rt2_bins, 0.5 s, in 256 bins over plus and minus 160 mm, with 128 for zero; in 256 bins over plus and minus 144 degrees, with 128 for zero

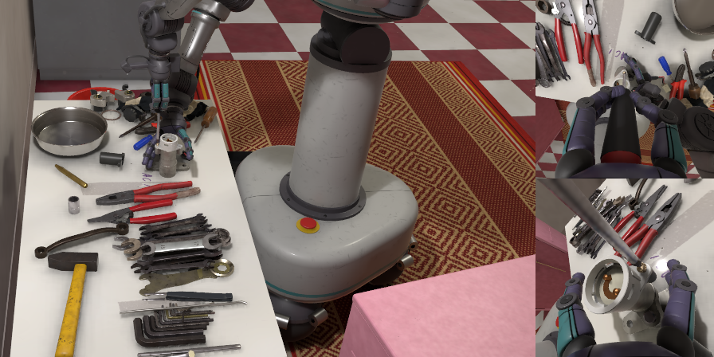R 334 7 46, 18 85 -50, 79 -42 -44, 83, tips 0 -49 96, 8 48 97, -8 48 97. L 357 -10 158, 2 0 -100, 13 -99 0, 7, tips 0 10 95, 8 -5 95, -8 -11 96. Camera 475 1153 838, -24 -78 -58, -97 21 11

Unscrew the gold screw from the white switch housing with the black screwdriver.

0 128 128 128 128 128 128 0 128 128 128 128 128 128 128 128 128 127 126 128 128 128 73 255 128 128 128 128 128 128 128 128 128
